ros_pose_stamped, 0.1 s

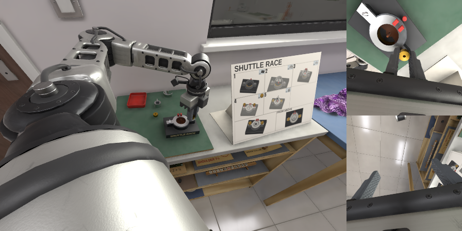R 317 -125 372, 0 0 -100, 0 100 0, 110. L 368 331 73, 0 0 -100, 99 17 0, 21. Base. Head 55 45. Camera 87 67 450, 41 58 -70, 82 -57 0
right_pose: {position: {x: 0.3174, y: -0.1253, z: 0.3722}, orientation: {x: 0.000, y: 1.000, z: 0.001, w: 0.000}}
right_gripper: {position: 0.1100}
left_pose: {position: {x: 0.3683, y: 0.3312, z: 0.0733}, orientation: {x: -0.644, y: -0.765, z: -0.001, w: 0.001}}
left_gripper: {position: 0.0206}
base: {forward: 0.0000, left: 0.0000, turn_left: 0.000}
head: {pan: 0.958, tilt: 0.779}

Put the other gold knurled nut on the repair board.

right_pose: {position: {x: 0.3176, y: -0.1253, z: 0.3719}, orientation: {x: 0.000, y: 1.000, z: 0.001, w: 0.000}}
left_pose: {position: {x: 0.3689, y: 0.3320, z: 0.0743}, orientation: {x: -0.531, y: -0.847, z: -0.001, w: 0.001}}
left_gripper: {position: 0.0003}
base: {forward: -0.0002, left: 0.0000, turn_left: 0.000}
